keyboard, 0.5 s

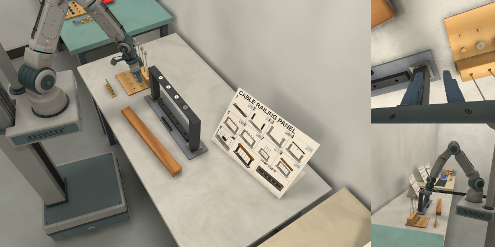R -241 1073 1187, 17 98 5, -32 0 95, 32. Base. Camera 1220, 0 77 63, 100 0 0

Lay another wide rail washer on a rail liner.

> a32 f74 w95 q2
